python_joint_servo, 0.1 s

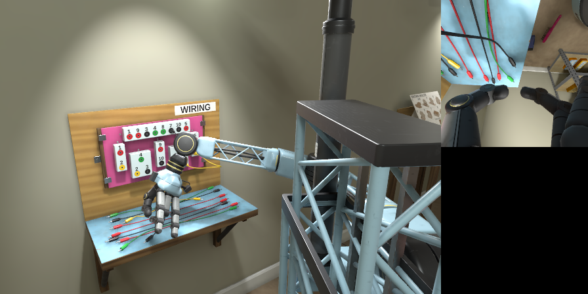R joints -87 93 102 91 -73 74 -126, -543 478 828, -46 -30 -84, 55 -84 0, 21, tips 0 -23 158, 30 124 157, 0 21 160, -30 125 157. Torso joints 341. Base. Camera -316 -412 1342, 2 96 -29, 100 -2 -1
arm.servo_j([-1.520, 1.615, 1.780, 1.592, -1.274, 1.297, -2.199])
arm.gripper.move(0.021)
arm.move_thumb(0.000, -0.023, 0.158)
arm.move_index(0.030, 0.124, 0.157)
arm.move_middle(0.000, 0.021, 0.160)
arm.move_ring(-0.030, 0.125, 0.157)
torso.move(0.341)
base.move(0.000, 0.000, 0.000)

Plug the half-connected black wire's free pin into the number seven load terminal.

arm.servo_j([-1.566, 1.618, 1.789, 1.496, -1.199, 1.384, -2.410])
arm.move_index(0.030, 0.125, 0.157)
arm.move_ring(-0.030, 0.124, 0.157)
torso.move(0.337)
base.move(0.000, 0.000, -0.001)
